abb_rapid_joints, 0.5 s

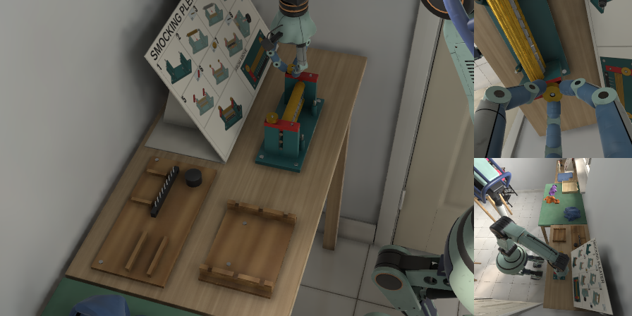R joints 24 10 92 6 67 25, 445 -181 112, 0 1 -100, 63 -77 -1, 18, tips 0 -17 146, 14 9 146, -14 9 146. Torso joints 81. Base. Camera 171 927 1051, 24 -64 -73, -95 -31 -4
MoveAbsJ [24.0,10.0,91.6,5.9,66.9,25.0], vmax, fine, tool0;
g_MoveTo 17.7;
Set_thumb [0.0,-17.3,146.1];
Set_index [14.0,9.0,146.2];
Set_middle [-13.7,9.2,146.0];
Set_torso [81.1];
Set_base [0.0,0.0,0.0];

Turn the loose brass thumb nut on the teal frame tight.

MoveAbsJ [23.9,9.8,91.9,5.9,66.7,93.0], vmax, fine, tool0;
g_MoveTo 2.9;
Set_thumb [0.0,-4.0,139.5];
Set_index [-2.5,-1.6,136.2];
Set_middle [1.5,-3.3,136.0];
Set_base [-0.2,0.2,0.0];
